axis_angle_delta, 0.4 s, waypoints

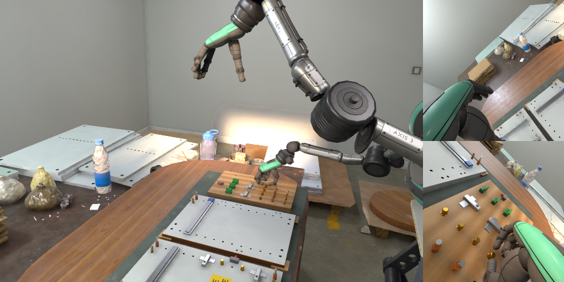R 584 -365 214, 0 0 -100, 96 27 0, 9, tips 18 30 106, 18 64 108, 6 44 74, -10 41 66, -21 39 59. L 598 142 768, 0 0 -100, -100 0 0, 96, tips 15 12 123, 21 -106 124, 4 -106 125, -13 -107 122, -28 -104 102. Base. Camera 247 919 884, 41 -85 -33, -90 -44 2

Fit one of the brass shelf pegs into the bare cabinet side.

right position: 0.0 0.0 -0.3; gripper: 0.7; thumb: 0.0 0.2 0.0; index: 0.0 -0.3 0.0; middle: 0.0 0.0 0.0; ring: 0.0 0.0 0.0; little: 0.0 0.0 0.0
left position: 0.0 0.0 0.0
base: 0.0 0.0 0.0
